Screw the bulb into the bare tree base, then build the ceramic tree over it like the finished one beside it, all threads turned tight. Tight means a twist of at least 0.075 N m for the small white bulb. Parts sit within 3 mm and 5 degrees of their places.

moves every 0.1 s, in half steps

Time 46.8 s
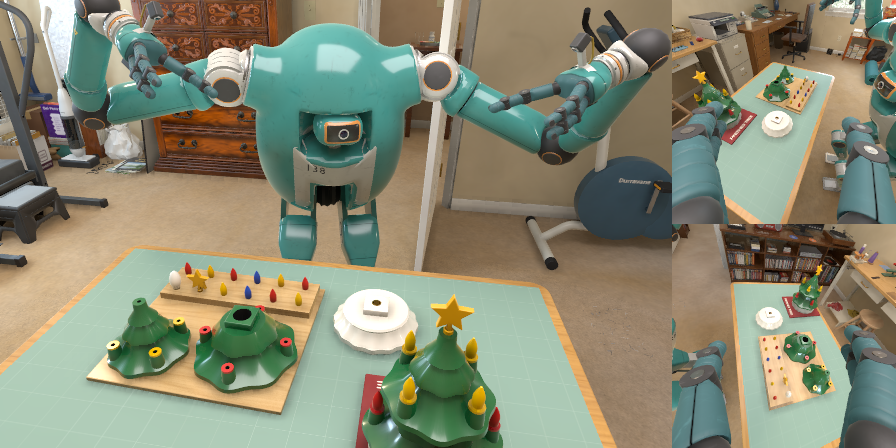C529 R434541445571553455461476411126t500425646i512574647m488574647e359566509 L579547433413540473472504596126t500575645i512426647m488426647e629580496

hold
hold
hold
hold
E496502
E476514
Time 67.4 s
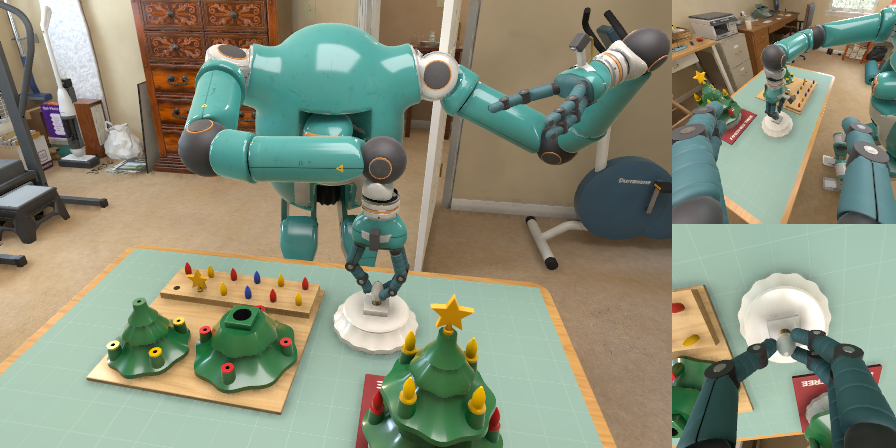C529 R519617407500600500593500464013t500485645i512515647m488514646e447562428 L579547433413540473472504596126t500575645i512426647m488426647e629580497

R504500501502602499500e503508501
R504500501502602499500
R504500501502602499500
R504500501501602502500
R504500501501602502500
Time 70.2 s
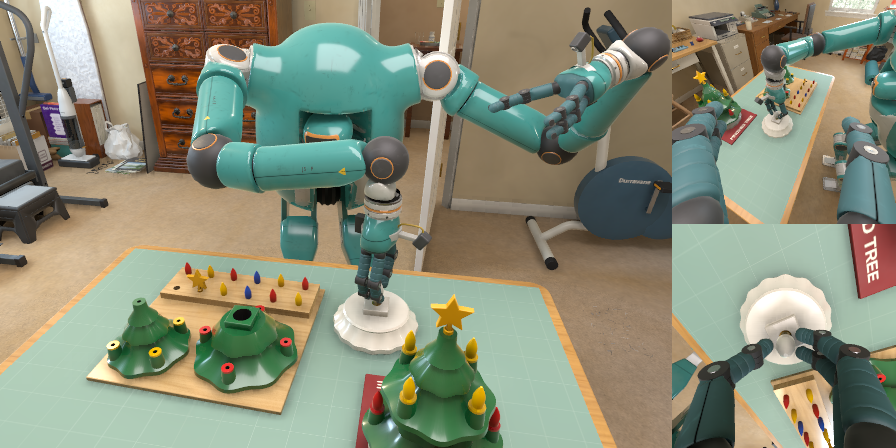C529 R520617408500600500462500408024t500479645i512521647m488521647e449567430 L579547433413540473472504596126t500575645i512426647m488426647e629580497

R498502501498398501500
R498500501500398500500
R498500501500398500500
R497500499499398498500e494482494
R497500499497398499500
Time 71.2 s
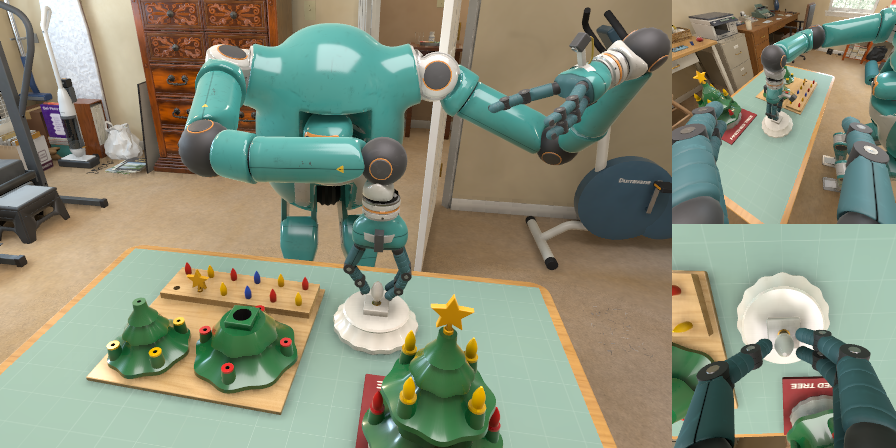C529 R519617407500600500600500499025t500478645i512521647m488521647e447561428 L579547433413540473472504596126t500575645i512426647m488426647e629580496

R499500498498398501500
R499500498498398501500
R502500499500398500500
R501500497500398500500
R502500499497398499500
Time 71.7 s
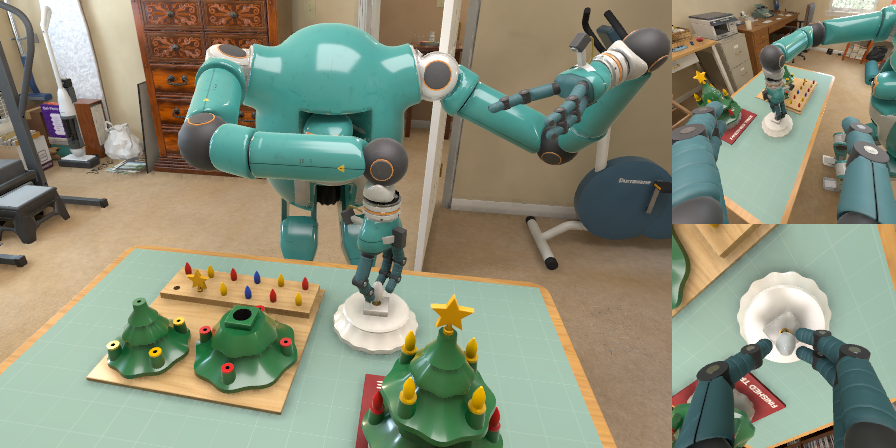C529 R519617407500600500565500576025t500478645i512521647m488521647e447558427 L579547433413540473472504596126t500575645i512426647m488426647e629580497

R502500499497398499500e499486496
R502500499498398501500
R502500499498398501500
R502498499499398498500
R502500499499400498500t500504500i500496500m500496500
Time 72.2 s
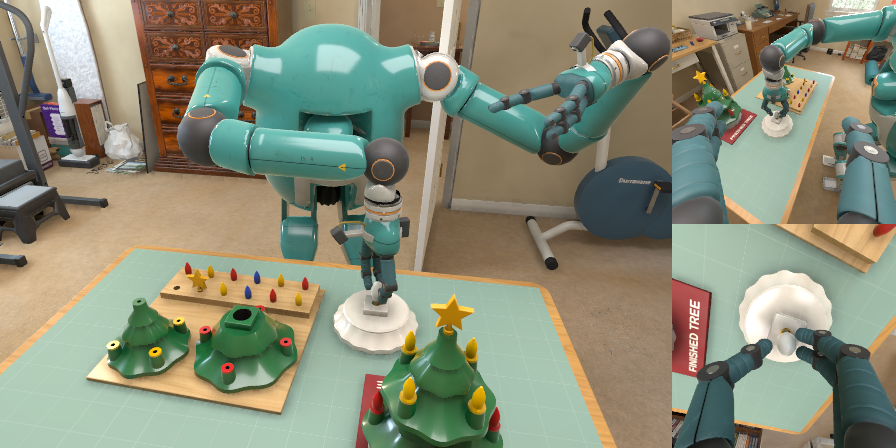C529 R520617407500600500465500594025t500478645i512521647m488521647e447556427 L579547433413540473472504596126t500575645i512426647m488426647e629580496

R502500499498400501500t500505500i500495500m500495500e502488499
R503500501498404501500i500495500m500495500
R501500502500440500500t500505500i500495500m500495500
R500500500500480500500t500505500i500499500m500500499
Rt500505500m500501500
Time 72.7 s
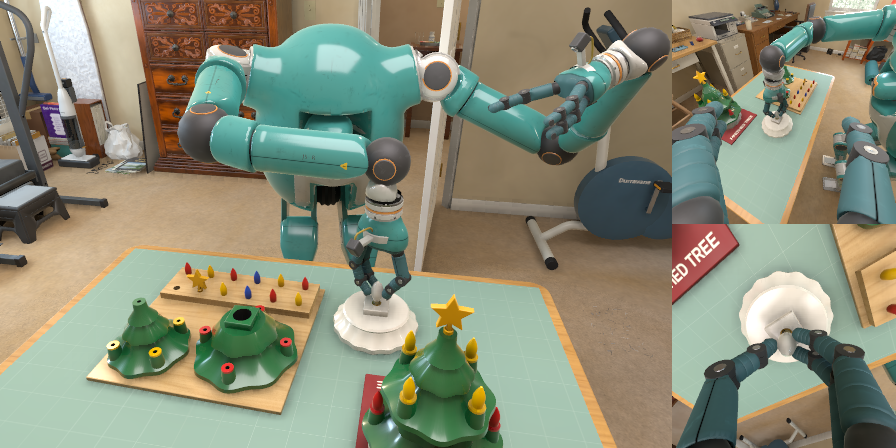C529 R520617407500600500421499561015t500484646i512517647m488516647e448554427 L579547433413540473472504596126t500575645i512426647m488426647e629580496

R499500498500508500500t500502499i500496498m500498499
R499500498500544500500t500504498i500492498m500493499
R497502499500582500500t500507497i500490497m500491498
R497500499502598499500
R497500499502602499500i500492497e498502501
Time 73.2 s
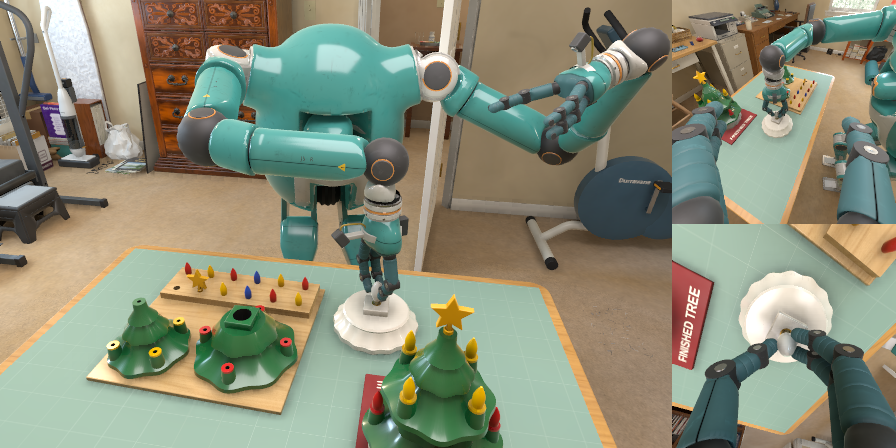C529 R520617407500600500461500592013t500485645i512516647m488515647e447556427 L579547433413540473472504596126t500575645i512426647m488426647e629580496

R498500501501602502500t500508497
R498500501501602502500
R500500500502602499500
R499500503502602499500
R499500503502602499500e497502499
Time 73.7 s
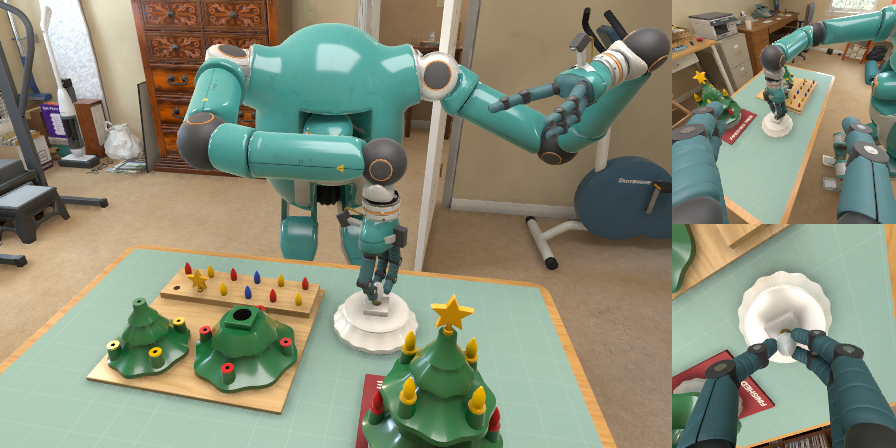C529 R519617407500600500555500584013t500485646i512516647m488515647e447558427 L579547433413540473472504596126t500575645i512426647m488426647e629580497

R501500502503602501500
R501500502503602501500
R501500502502602499500
R501500504500602500500
R503502503502602499500
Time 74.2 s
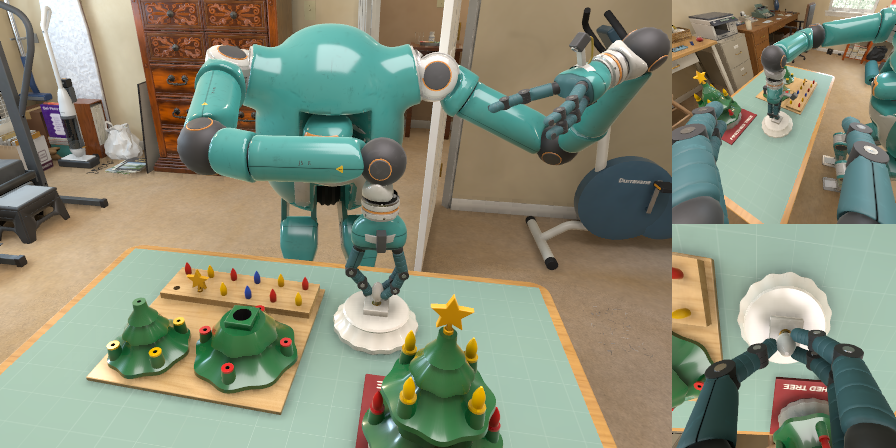C529 R519617407500600500600500502013t500485646i512515647m488514647e446560427 L579547433413540473472504596126t500575645i512426647m488426647e629580496

R503502503502602499500
R503500501502602499500i500494498m500495498
R504502501503602501500e503506503
R504500501503602501500
R504500501500602500500
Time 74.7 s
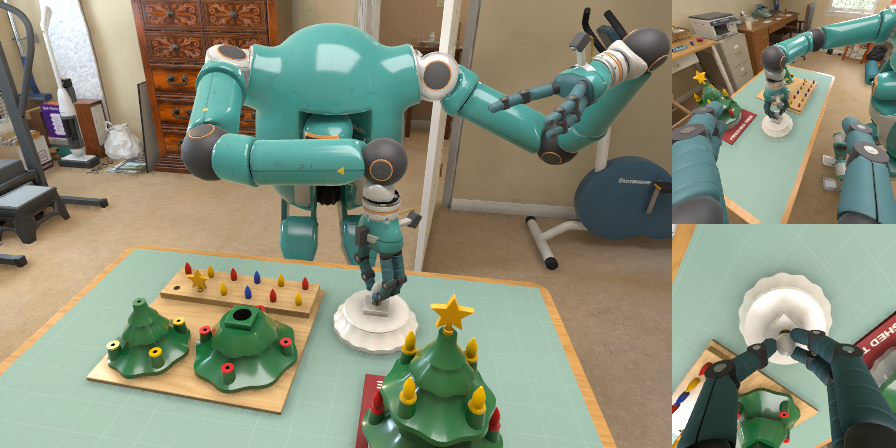C529 R519617408500600500550501413013t500485646i512515647m488514646e447563428 L579547433413540473472504596126t500575645i512426647m488426647e629580496

R504502501500602500500
R504502501502602499500
R504502499502602499500
R505502496500602500500e505510503
R503502497500602500500
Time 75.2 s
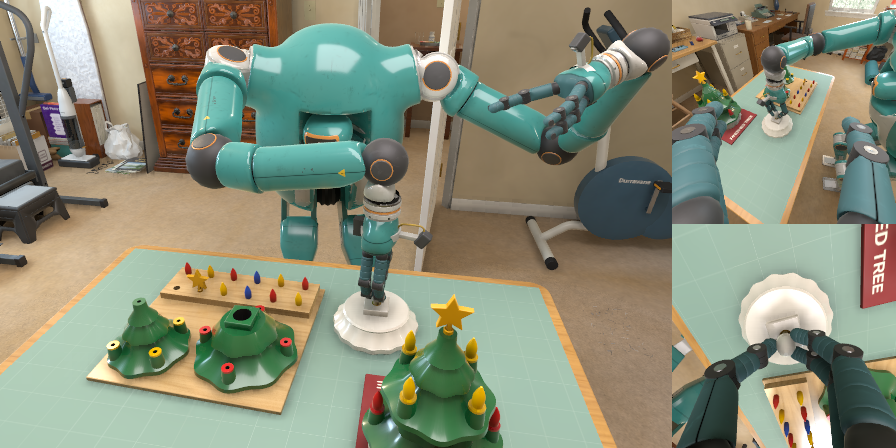C529 R520617408500600500466500406013t500485646i512515647m488514646e448567429 L579547433413540473472504596126t500575645i512426647m488426647e629580496

R503502497500602500500
R503502497502602499500
R503502495502602499500
R501502496501596502500
R501502496501560502500e505504503
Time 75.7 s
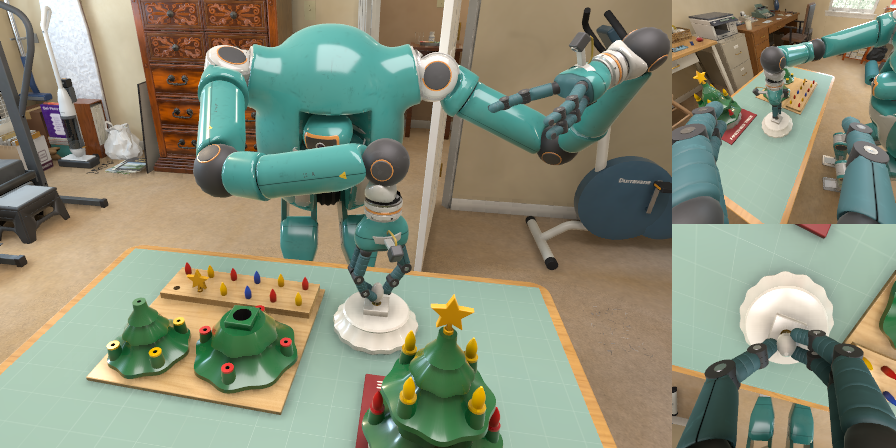C529 R520617408500600500402500479013t500485646i512515647m488514646e450573431 L579547433413540473472504596126t500575645i512426647m488426647e629580496

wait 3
Rt500504498i500497499m500497499
R499500496t500501500i500499500m500499500
Rt500498500i500501500m500501500
R499500496498494501500t500497500i500503500m500503500
R499500498498458501500t500496500i500504500m500504500
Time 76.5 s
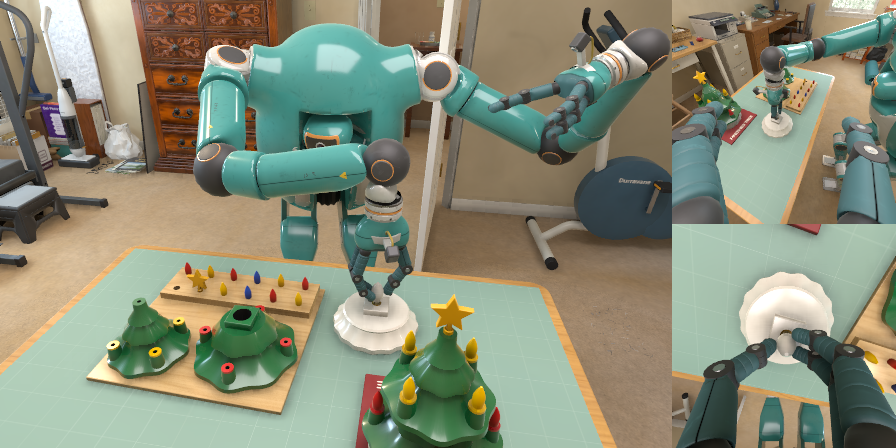C529 R520617407500600500402500481016t500483646i512517647m488516647e450572431 L579547433413540473472504596126t500575645i512426647m488426647e629580496

R500500500499418498500t500495500i500505500m500506500
R500500500499400498500i500503500
R499500503497398499500m500502500
R499500503498398501500e493478492
R498500501498398501500
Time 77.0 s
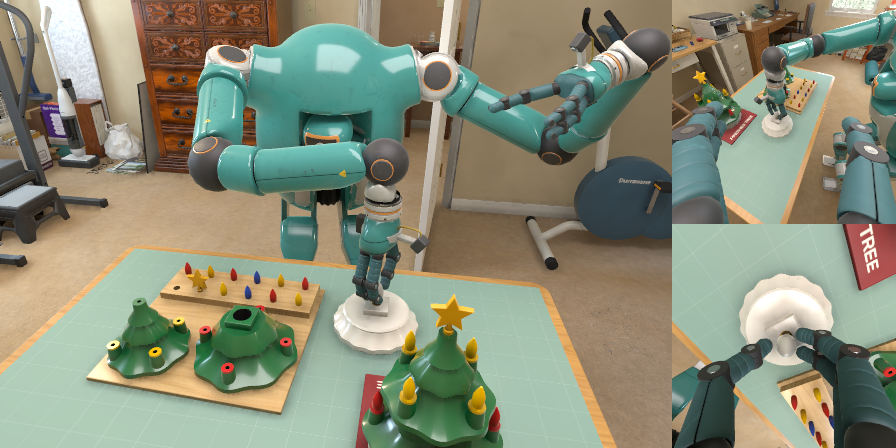C529 R520618408500600500453500412026t500478646i512521647m488521647e449568430 L579547433413540473472504596126t500575645i512426647m488426647e629580496

R498498501500398500500
R498500501500398500500
R497500499499398498500
R497500499497398499500e494482496
R498500501498398501500
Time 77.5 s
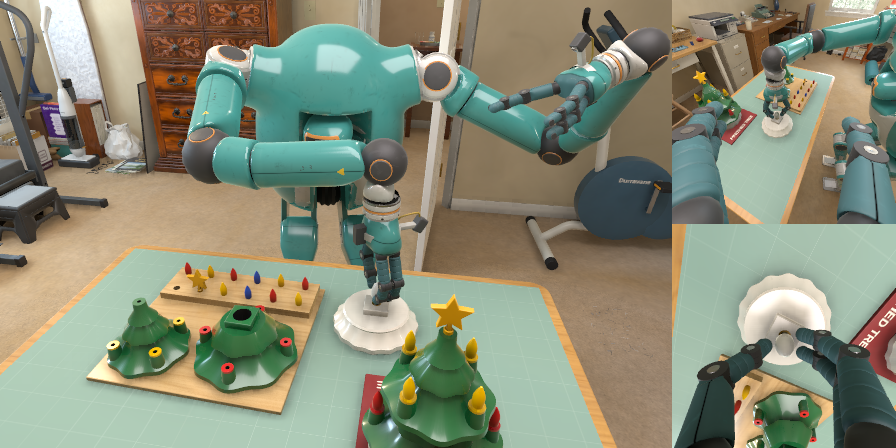C529 R519617408500600500546500411026t500478646i512521647m488521647e447564428 L579547433413540473472504596126t500575645i512426647m488426647e629580496

R500500500500398500500
R499502498499398498500
R499500498497398499500
R497500499498398501500
R499500498500398500500e499484496
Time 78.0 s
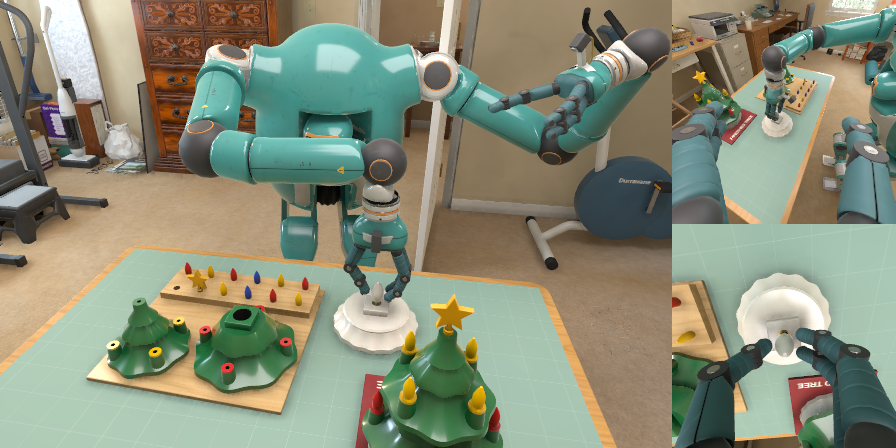C529 R519618407500600500599500489026t500478646i512521647m488521647e447561428 L579547433413540473472504596126t500575645i512426647m488426647e629580496

R501500497500398500500
R501500497497398499500
R500500500497398499500
R500500500498398501500
R501500497498398501500e504486499
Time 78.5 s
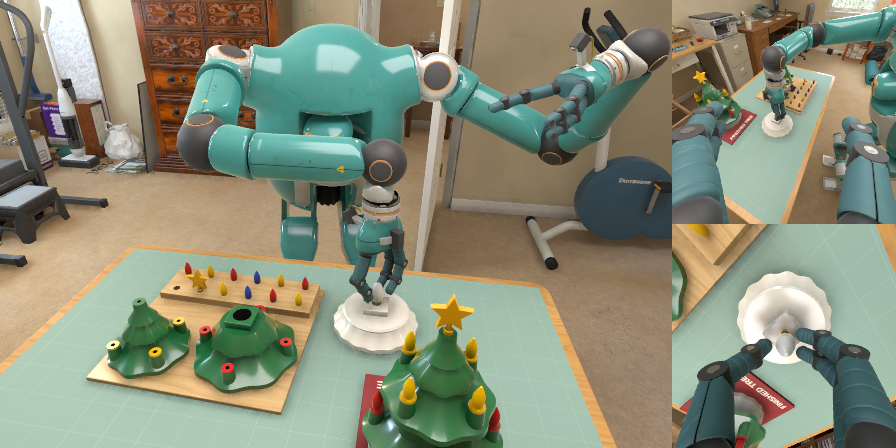C529 R519618407500600500565500576026t500478646i512521647m488521647e447558427 L579547433413540473472504596126t500575645i512426647m488426647e629580496

R503500497499398498500
R502498499499398498500
R503502501498398501500
R502500499498398501500
R503500501497398499500t500505500i500495500m500496500e501488497
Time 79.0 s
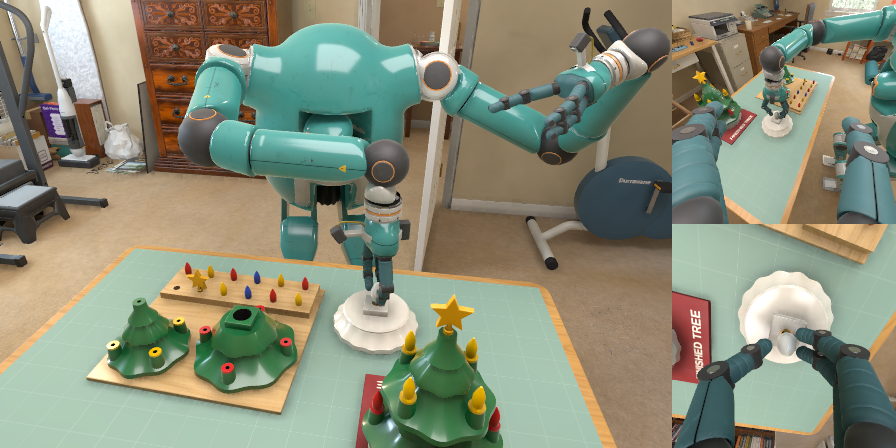C529 R520618407500600500474500597026t500478646i512521647m488521647e448556427 L579547433413540473472504596126t500575645i512426647m488426647e629580497

R503500501497398499500t500506500i500494500m500495500
R502500499498406501500t500506500m500495500
R502500499500442500500t500506500m500495500
R500500500500480500500t500506500i500499499m500499500
Rt500503500
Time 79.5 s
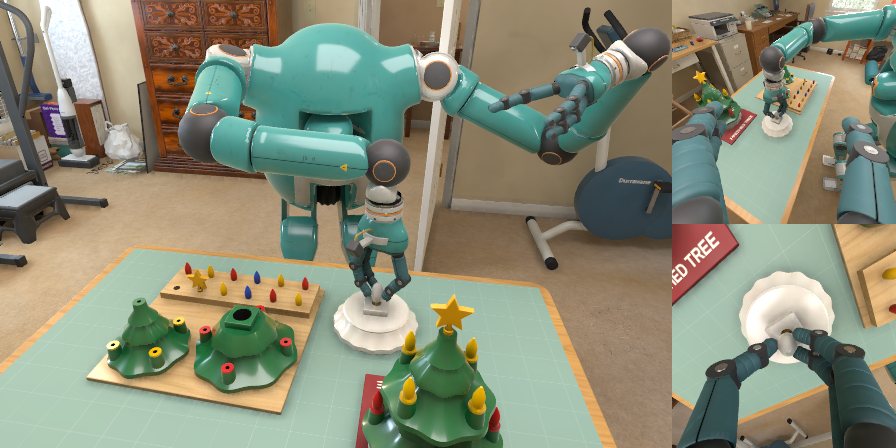C529 R520618407500600500421500561015t500485646i512518648m488517647e448555427 L579547433413540473472504596126t500575645i512426647m488426647e629580496

R500500500500508500500t500504498i500494498m500496498
R497500499500544500500t500507496i500491497m500493497
R497500499502580499500t500510495i500489497m500491497
R497500499502598499500e500504500
R498500501503602501500i500491497
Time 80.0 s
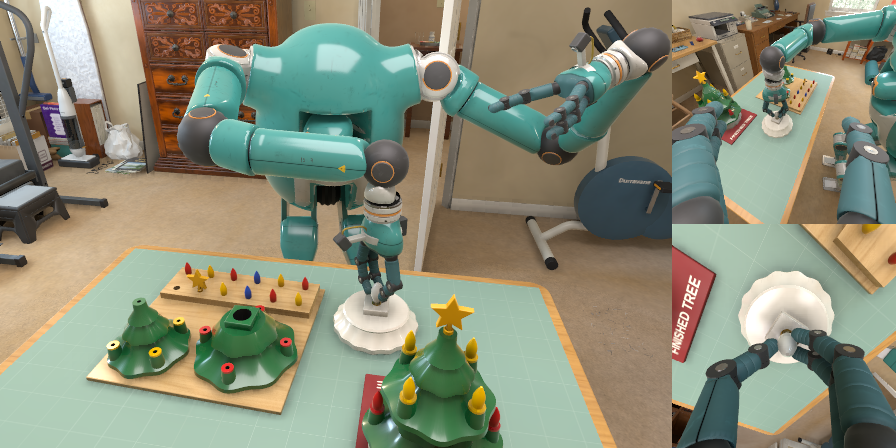C529 R520618406500600500461500592012t500486645i512516647m488515646e447556427 L579547433413540473472504596126t500575645i512426647m488426647e629580496

R498500501503602501500
R498500501503600501500i500492497
R499500503500602500500e497500499
R499500503500602500500
R501500502502600499500
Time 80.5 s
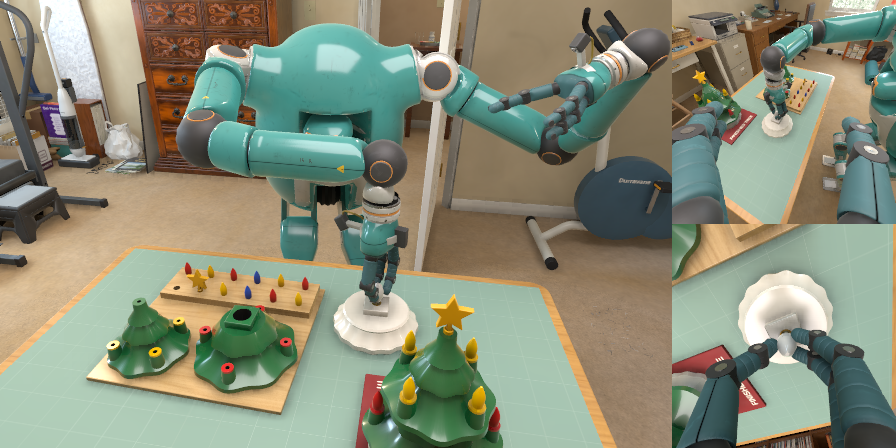C529 R519618407500600499546501589012t500486645i512516647m488515646e447557427 L579547433413540473472504596126t500575645i512426647m488426647e629580496

R501500502502602499500
R501500504503602501500
R501500504503602501500
R503500503502602499500
R503500503502602499500e501508502
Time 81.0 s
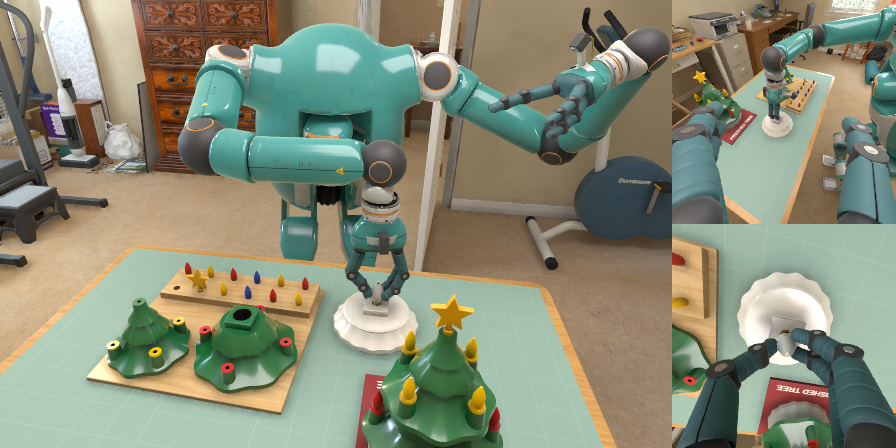C529 R519618407500600500600500503012t500486646i512516647m488514646e447561428 L579547433413540473472504596126t500575645i512426647m488426647e629580496

R503500503502602499500
R505500503500600500500
R504500501500600500500
R504500501502602499500
R506500500502602499500e505508503
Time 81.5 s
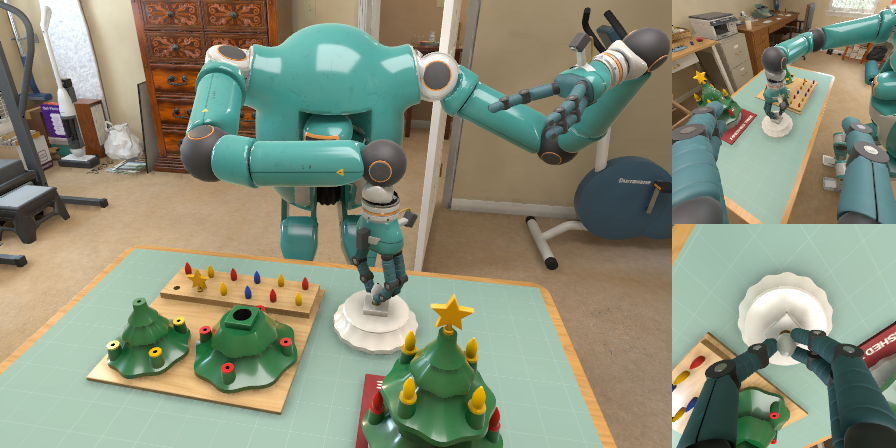C529 R519618408500600500567500426012t500485646i512515647m488514646e447564428 L579547433413540473472504596126t500575645i512426647m488426647e629580496

R506500500500602500500
R506500498500602500500
R506502498502602499500
R503502497502602499500
R503500497500602500500i500495499e503512503
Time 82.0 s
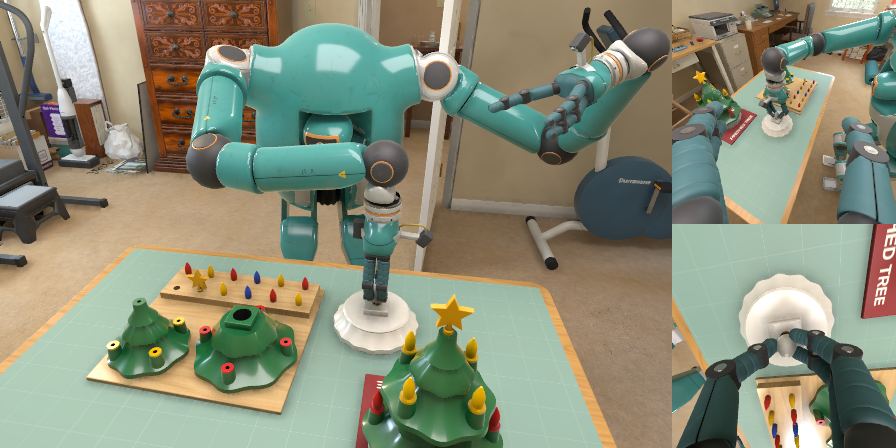C529 R520618408500600500477500403012t500485646i512514646m488516646e448568430 L579547433413540473472504596126t500575645i512426647m488426647e629580497

R501500497501602502500
R499502496503600501500i500498499m500491497
R497502499501584502500
R496502501500562500500i500502501m500487496
R496500501500540500500
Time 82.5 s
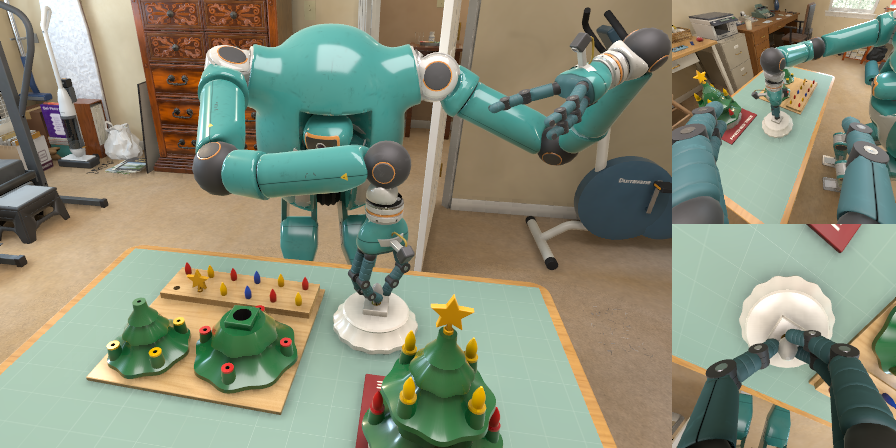C529 R521618407500600500409500459010t500487645i512510645m488518647e450572431 L579547432413540473472504596126t500575645i512426647m488426647e629580496

R498500501501524502500
R499502503501512502500
hold
hold
R499500503502500499500t500507497m500489496
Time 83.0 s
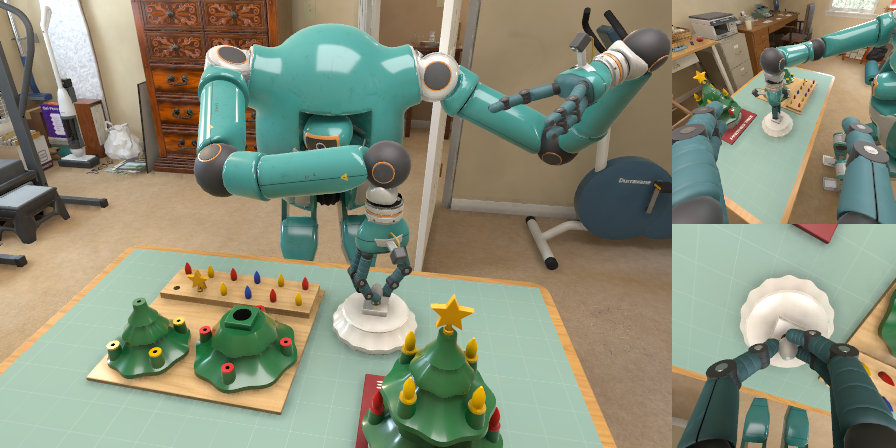C529 R521618407500600499405499470011t500487645i512510646m488519647e450572431 L579547432413540473472504596126t500575645i512426647m488426647e629580496

Rt500502499i500501500m500496499
Rt500499500m500501500
R497500503500500500500t500498500i500502500m500502500
Rt500497500i500504500m500503500
Rt500496500i500506501m500504500
Rt500493500i500512501m500504499
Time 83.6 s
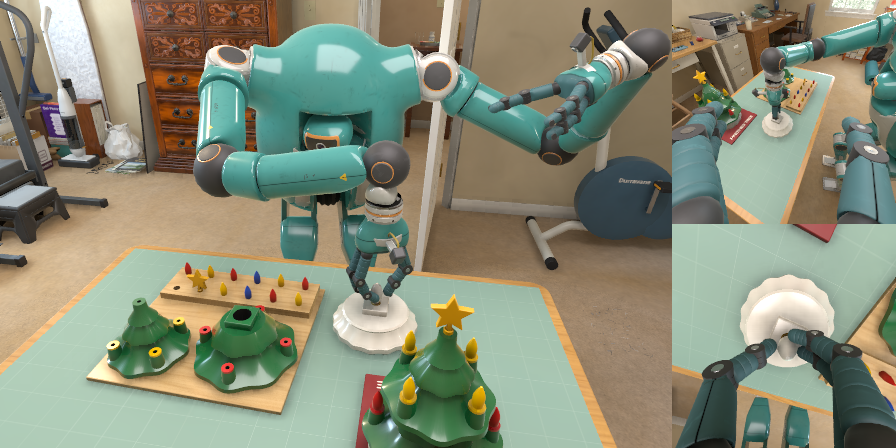C529 R520618407500600500405500470017t500483645i512512645m488522648e450572431 L579547432413540473472504596126t500575645i512426647m488426647e629580496

R499500503i500513501m500501499
Rm500499499
Rt500498500i500503500m500498500
R500494500t500503500i500496500m500495500
R500482500t500504500m500495500
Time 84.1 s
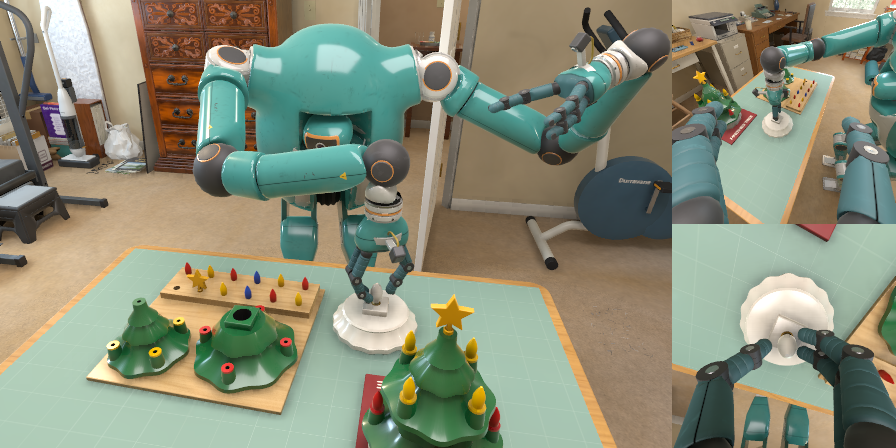C529 R520617407500600500405500470026t500479645i512522646m488521647e450572431 L579547433413540473472504596126t500575645i512426647m488426647e629580496

R500468500m500495500e500478494
R500458500t500501500i500499500m500499500
R490462503500496500500t500504499i500497499m500496499
R471476507500488500500t500501500i500499500m500499500e468488492
R447494513500480500500t500504499i500497499m500496499e438486491
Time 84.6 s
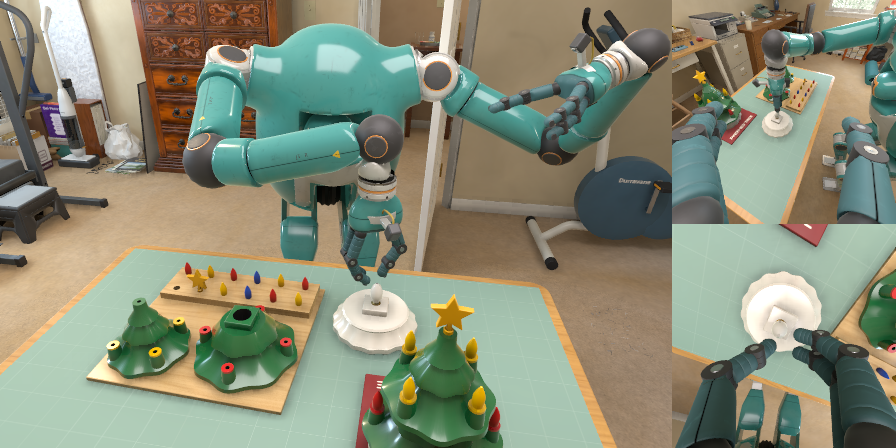C529 R516609408500600500407500464018t500483645i512518646m488517646e447567429 L579547433413540473472504596126t500575645i512426647m488426647e629580496

R428512519500472500500t500498501i500499501m500501501e419496497
R417522523500468500500e411510506
R415528523500466500500e412516514
R418526520500468500500t500499500m500501500
R422524519500470500500
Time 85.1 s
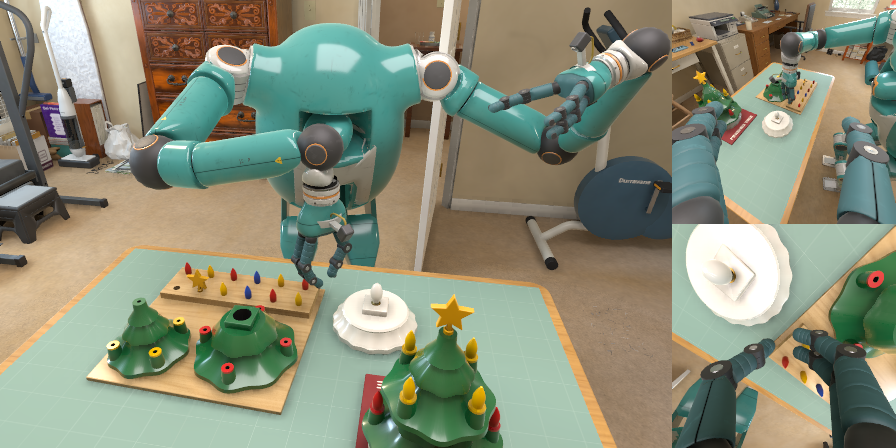C529 R493615414500600499422500438019t500481646i512518647m488517647e423569431 L579547433413540473472504596126t500575645i512426647m488426647e629580497

R436520517501476502500
R456514512501482502500
R473508507500488500500
R489504504
hold
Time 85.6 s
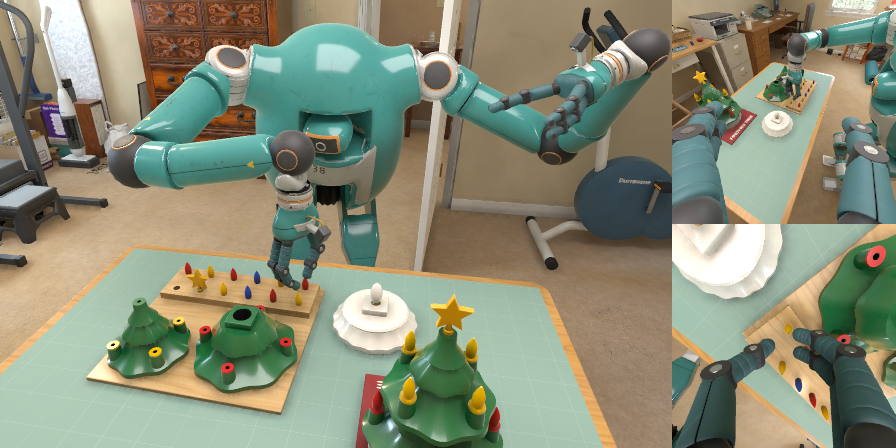C529 R485618417500600499430500429019t500481645i512518647m488518647e412570435 L579547433413540473472504596126t500575645i512426647m488426647e629580497

hold
hold
hold
R500514494
R499528490
R500536494
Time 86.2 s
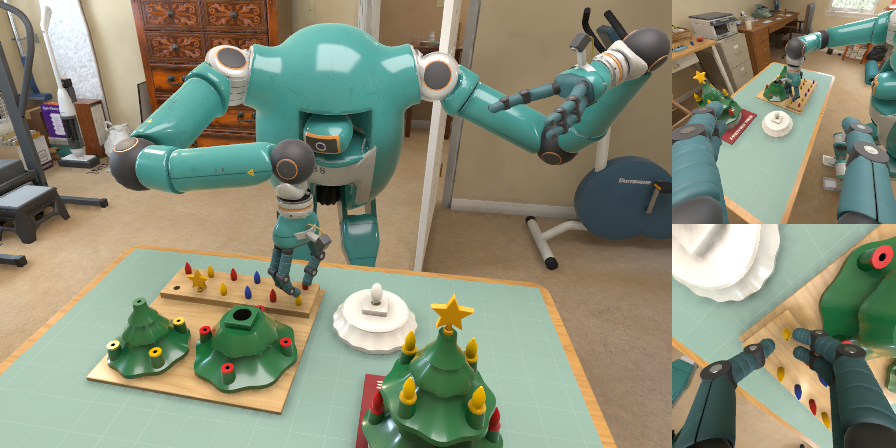C529 R485622415500600500430500429019t500481645i512518647m488518647e412571435 L579547433413540473472504596126t500575645i512426647m488426647e629580497

R499534498
R500528500
R500522500t500504500i500495500m500495500
R500516500t500505500i500494500m500494500
R500508500t500505500i500494500
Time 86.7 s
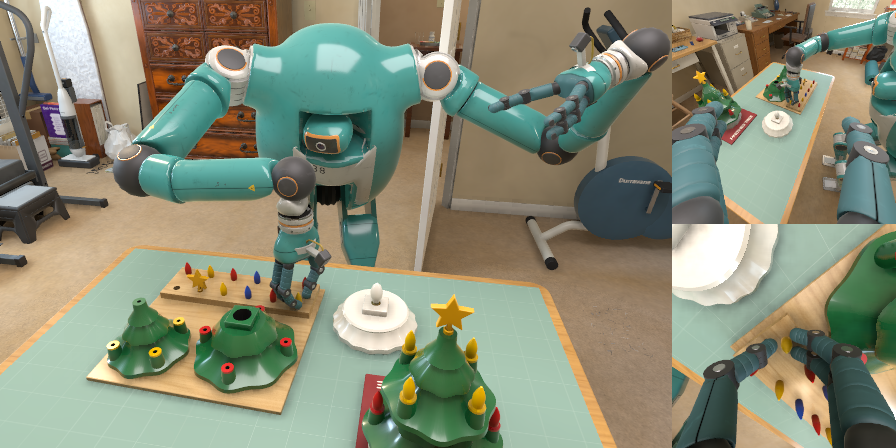C529 R485628415500600500430500429013t500484645i512514647m488515647e412575437 L579547433413540473472504596126t500575645i512426647m488426647e629580497

Rt500505500i500494500m500494500
R500500500t500505500i500494500m500494500
Rt500505500i500494500m500494500
Rt500501499i500498499m500498499
Rt500503498i500498498m500496498
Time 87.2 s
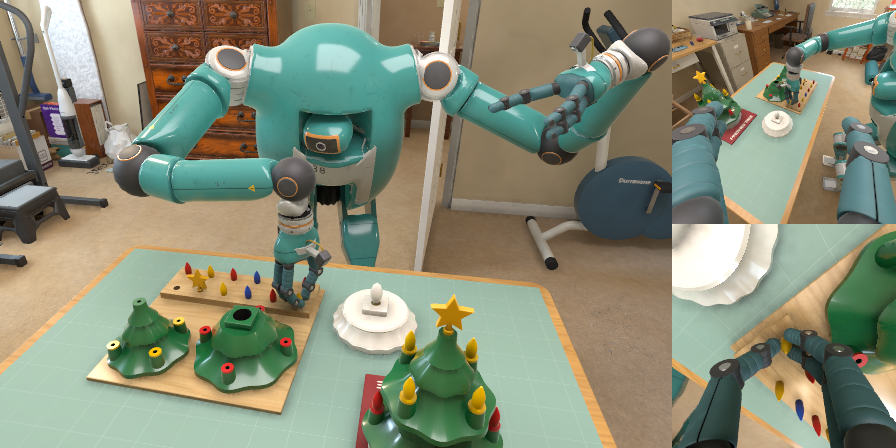C529 R485628415500600500430500429004t500488646i512508647m488510648e412575437 L579547433413540473472504596126t500575645i512426647m488426647e629580497

hold
R500498500t500505498i500498499m500495498
R500488500t500505499i500498500
R500472500
R500450500
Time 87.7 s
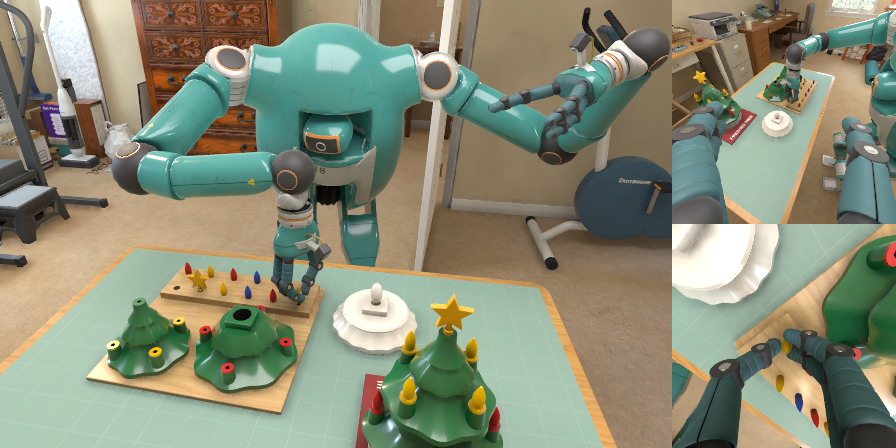C529 R485624415500600500430500429002t500489646i512507647m488510647e412574436 L579547433413540473472504596126t500575645i512426647m488426647e629580497

R495434497501498502500e498462486
R485420492501494502500e489446487
R473412488502488499500e475426489
R453422478500480500500e460428500
R433440469500472500500
